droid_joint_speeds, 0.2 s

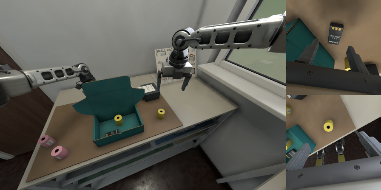R joints 112 29 -114 89 -70 78 -127, 485 -136 238, 0 0 -100, 0 -100 0, 110. L joints 85 40 -104 64 -65 72 -91, 527 240 99, -11 -32 -94, 95 -31 0, 63. Torso joints 479. Base. Head 0 43. Camera 123 0 527, 73 0 -68, 0 -100 0

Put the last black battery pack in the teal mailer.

[0.00, 0.00, 0.00, 0.00, 0.00, 0.00, 0.00, 0.00, -0.03, -0.02, 0.00, -0.02, -0.01, -0.02, -0.01, 0.43, 0.000, 0.000, 0.000, 0.00, 0.00, 0.00]
